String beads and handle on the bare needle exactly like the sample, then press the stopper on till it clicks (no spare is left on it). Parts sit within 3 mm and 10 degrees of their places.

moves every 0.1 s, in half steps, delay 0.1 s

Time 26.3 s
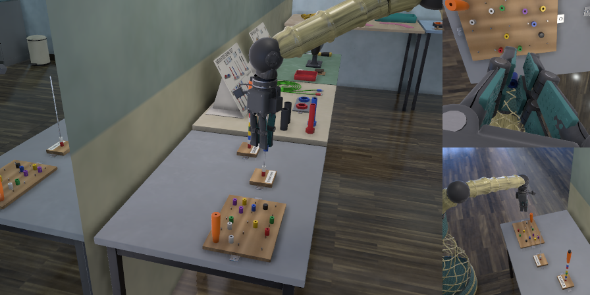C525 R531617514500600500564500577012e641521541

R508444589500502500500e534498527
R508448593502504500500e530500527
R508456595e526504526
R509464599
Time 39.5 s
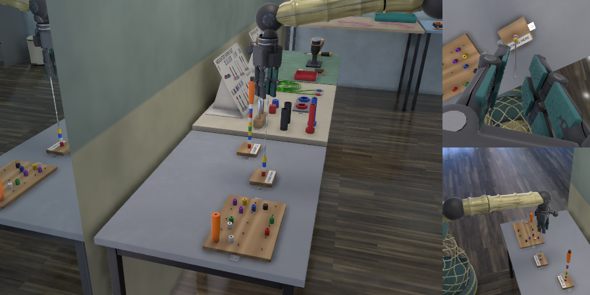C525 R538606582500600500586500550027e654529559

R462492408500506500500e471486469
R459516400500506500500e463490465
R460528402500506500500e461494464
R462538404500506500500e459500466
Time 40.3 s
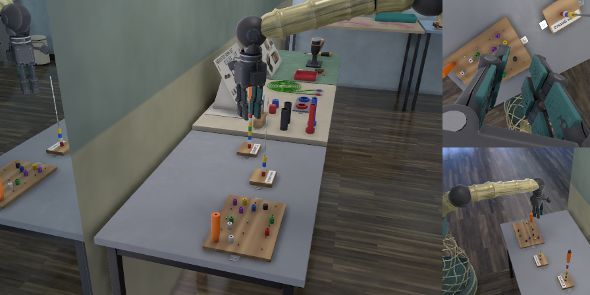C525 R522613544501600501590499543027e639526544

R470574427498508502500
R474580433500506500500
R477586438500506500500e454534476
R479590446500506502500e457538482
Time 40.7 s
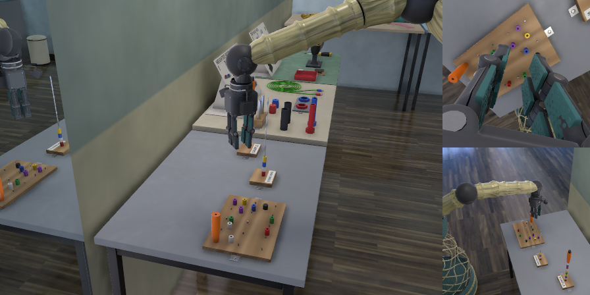C525 R516627530500600500592500539027e628531537

R482596454500508502500e457540482
R483596460500508500500e457544482
R487598467500506500500e461546485
R492594477500504502500e467544489
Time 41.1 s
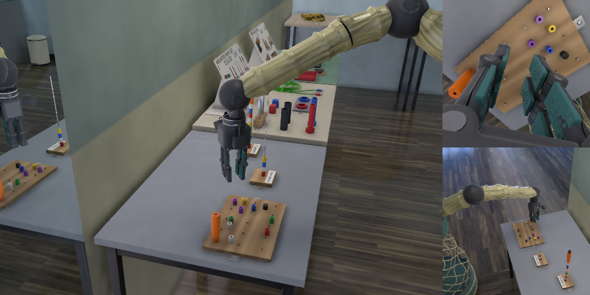C525 R511650517501600500594499533027e618540533

R495586486500504502500e472544494
R497574492
R498564496
R500550498
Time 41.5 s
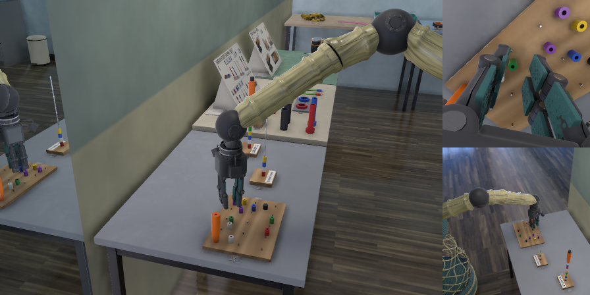C525 R510669514501600500595499530027e612550530

R502538500
R500524500
R500516500
hold
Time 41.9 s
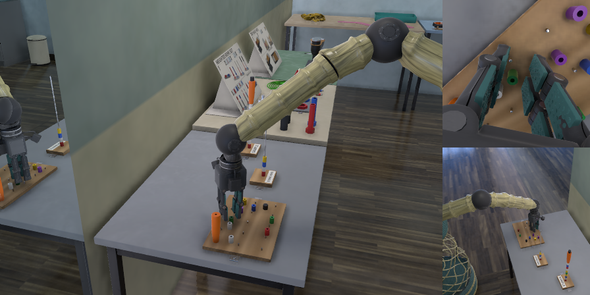C525 R510678513500600500595500530027e609554530

hold
hold
hold
R500500498500500500473
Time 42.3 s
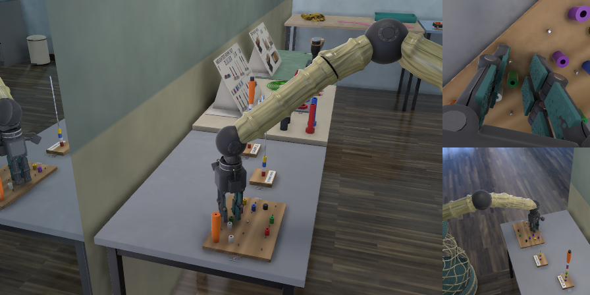C525 R510679514500600500595500530027e609555530

hold
hold
hold
R500498500
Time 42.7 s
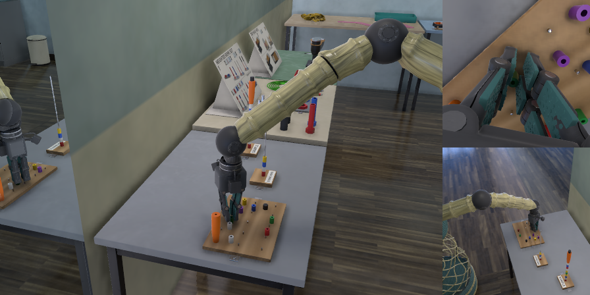C525 R510679513500600500595500530012e609555530

R500488500e505496506
R500472500e509488507
R502446502e514470501
R502422502500504500500e520456500
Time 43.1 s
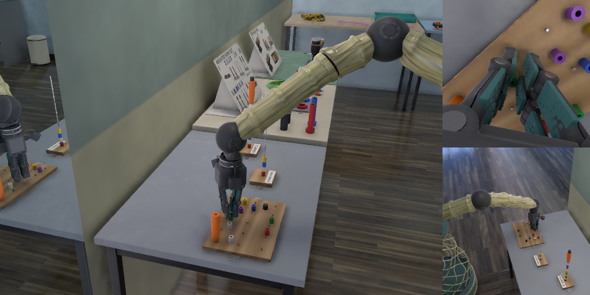C525 R510675513500600500595500530012e610553531

R504404504500508500500e526446500
R507398511500512500500e530444501
R508396519500514498500e534444501
R512396523500516498500e536448503
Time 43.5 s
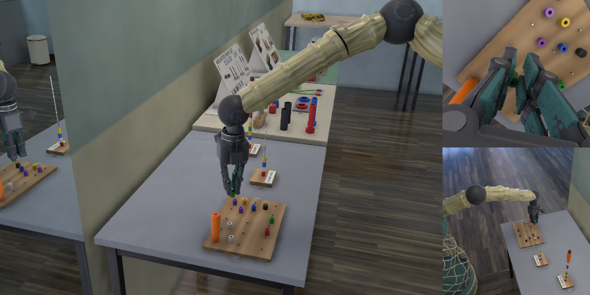C525 R511654515499600500597501524012e616542531

R514400529500516500500e539450507
R517404538500516500500
R522408546498514498500
R524412552500514498500
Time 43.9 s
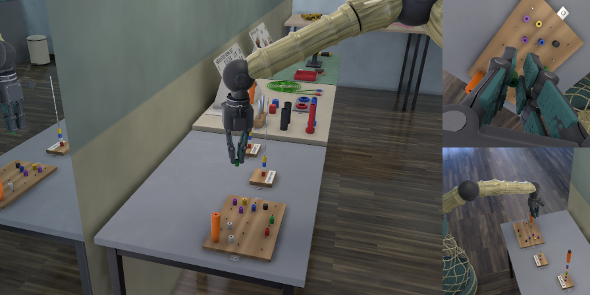C525 R514633523500600500599500512012e625531532

R525416558500516500500e545466518
R527420563500516500500e544472522
R530426569500514498500e544476524
R532432573500514498500
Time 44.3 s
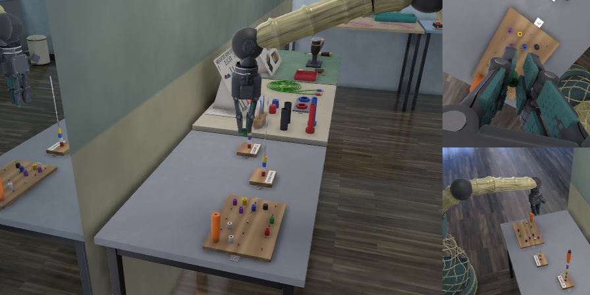C525 R520615536500600500600500501012e634523536

R535444579500516500500
R537450586500516500500
R538458590500514500500e540494530
R540466590500514498500e537500533
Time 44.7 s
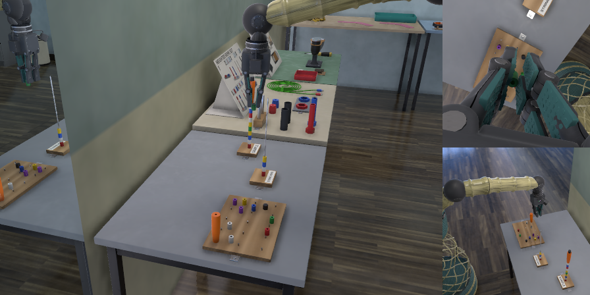C525 R528602554500600500599500489012e644518541

R539478588502514498500e533502531
R537484586502512500500
R532494575500508500500
R526498565
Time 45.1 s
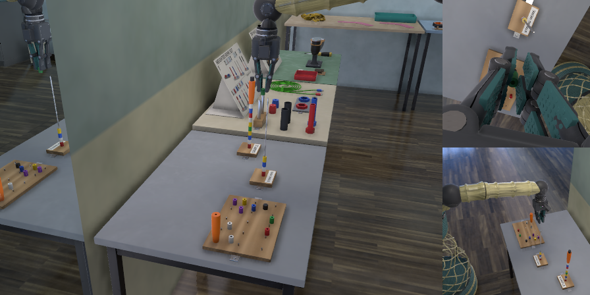C525 R535598571500600500598500481012e652518548

R522502552
R517504540e511510517
R512502525e507508513
R507500515e503504506
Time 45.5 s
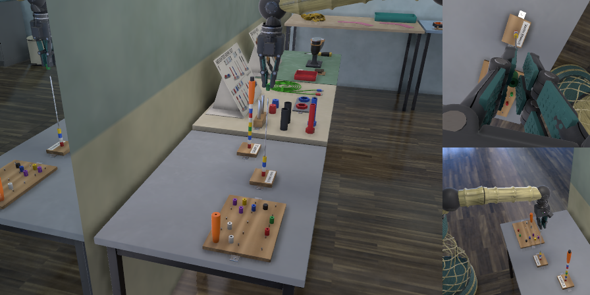C525 R541598583500600499598500479012e655520552

R501500506e502502502
Re500502500
hold
hold
R500508496
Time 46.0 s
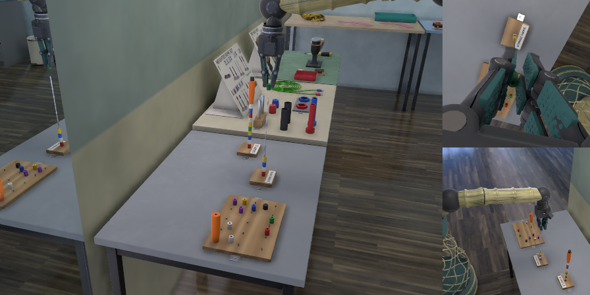C525 R541599585500600500598500479012e656521553

R499518492
R499524494
R498524496
R500522496
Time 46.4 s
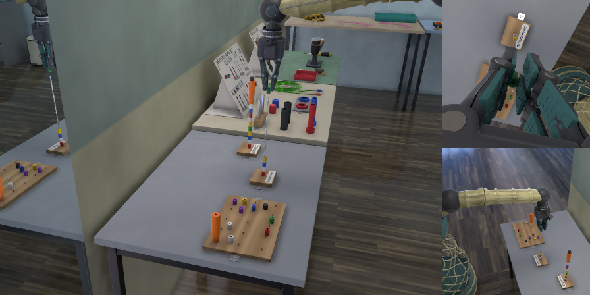C525 R541602584500600500598500479012e655522553

R500520498
R500522500
R500524500500502500511e499510508
R500522500e499510508
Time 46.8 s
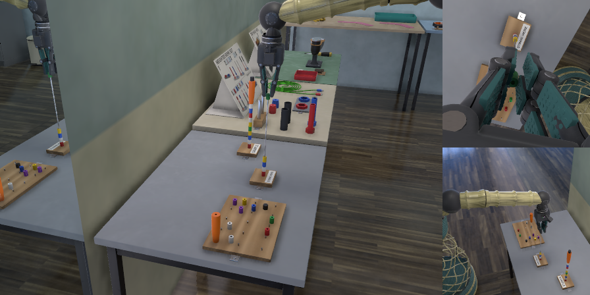C525 R541607584500600500598500479012e654523554

R500518500e499506506
R500510498
hold
hold
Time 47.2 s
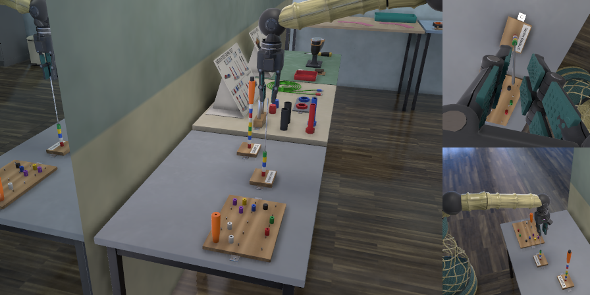C525 R541611584500600500598500478023e654524555

R500498498
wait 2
R500486498
R498472496
R492454477
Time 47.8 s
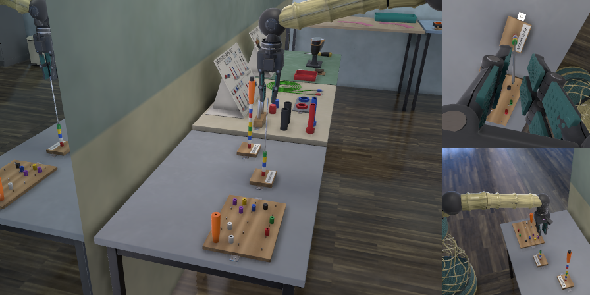C525 R541610584500600500598500478023e654524555

R482450454500504500500
R472472427502510500500e481478466
R466504409502516500500e471484463
R466538411500520498500e465492463
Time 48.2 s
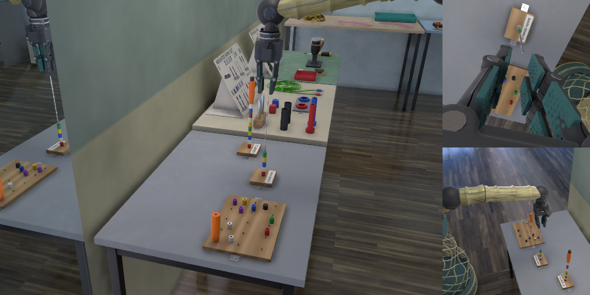C525 R537601574500600500597500475023e653519549

R469558419498520500500e461500466
R474576427500518500500e462508473
R478582434500518500500e460514476
R479588442500518500500e458518478
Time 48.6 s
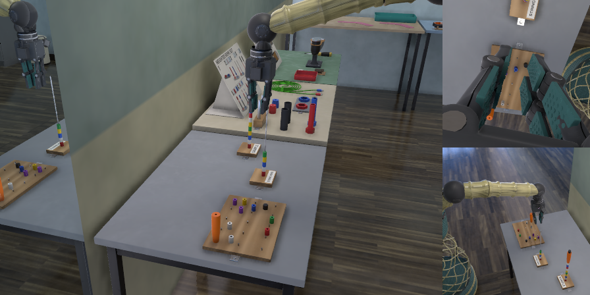C525 R531611558500600500593500463023e644519542

R480592450500518502500e460520480
R486598457500520502500e459526484
R489598461500520500500e457530484
R489602467500518500500e457536486
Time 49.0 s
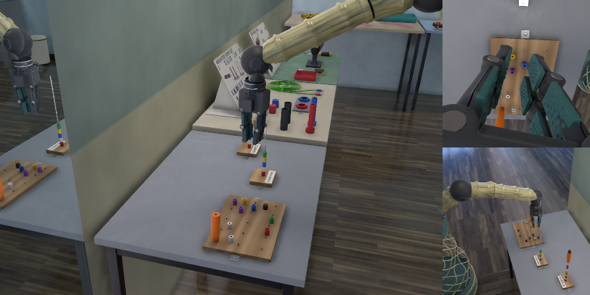C525 R527634545500600500586500448023e635524537

R490602473500518502500
R496602480500518502500
R497592484500516502500e464540493
R497578492500510500500
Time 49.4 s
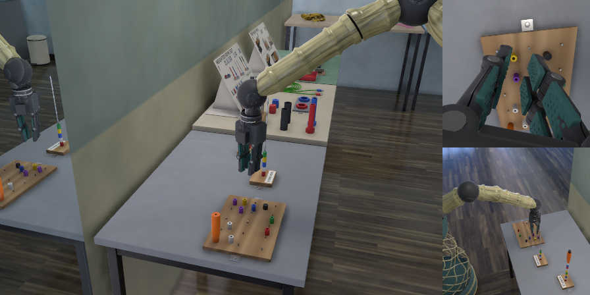C525 R525656539501600500577500437023e625532533

R498564496500504500500
R500540498
R500522498
R500508500
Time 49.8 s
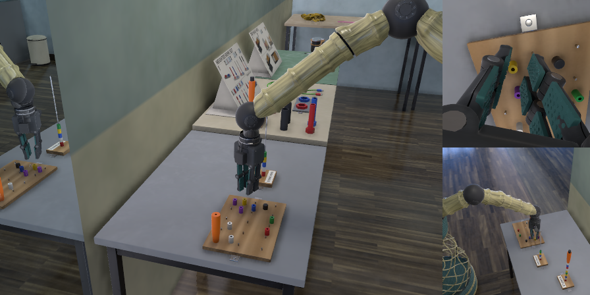C525 R524670538501600500574499433023e620539533

R500504500
hold
hold
R502506500
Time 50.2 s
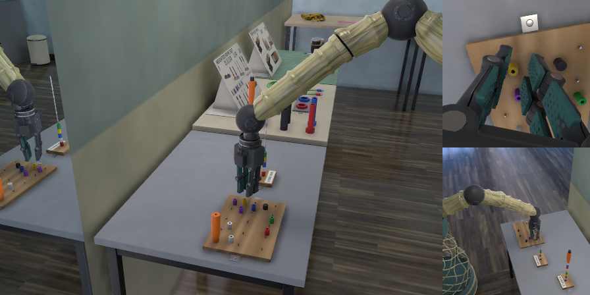C525 R524672538500600500574500433023e619540533

R500516500
R500526500
R500532500e493520507
R500526500
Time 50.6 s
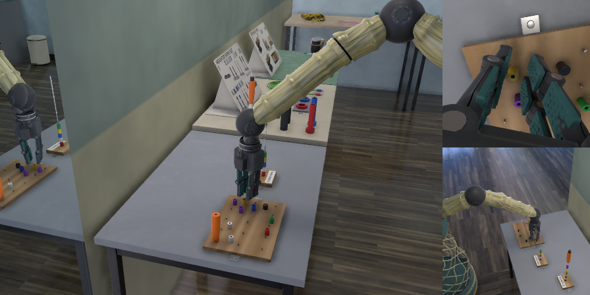C525 R524676538501600500574500433023e618542533

R500516500
hold
hold
hold
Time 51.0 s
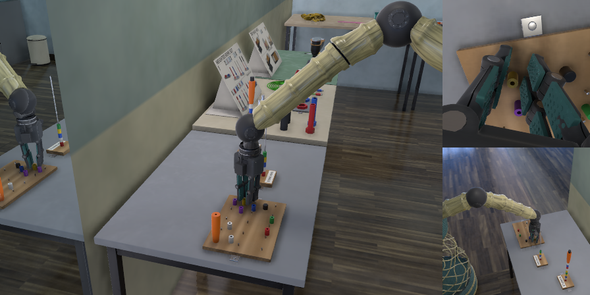C525 R524679538501600500574500433023e617544534

hold
R500500498500502500477
hold
hold
hold
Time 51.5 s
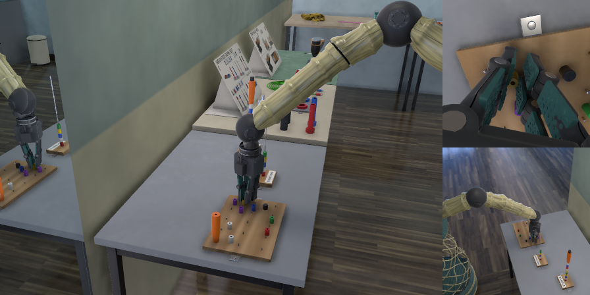C525 R524679538500600500574500433012e617544534

R500498500
R500486500
R500470500
R502444500
